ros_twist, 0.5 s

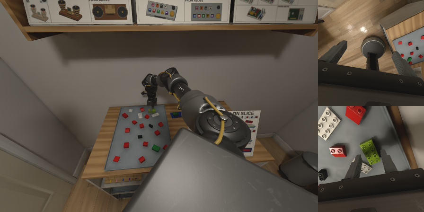R 562 -605 50, 4 -1 -100, 36 -93 2, 46. L 585 185 484, 0 0 -100, 0 -100 0, 110. Base. Head -54 41. Camera 99 -69 692, 44 -61 -66, -81 -58 0

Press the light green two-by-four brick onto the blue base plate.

right_twist: {linear: {x: -0.001, y: -0.002, z: -0.002}, angular: {x: 0.01, y: 0.06, z: 0.32}}
right_gripper: {position: 0.046}
left_twist: {linear: {x: 0.000, y: 0.000, z: 0.000}, angular: {x: 0.00, y: 0.00, z: 0.00}}
left_gripper: {position: 0.110}
cmd_vel: {linear: {x: 0.000, y: 0.000}, angular: {z: 0.000}}
head: {pan: 0.00, tilt: 0.00}
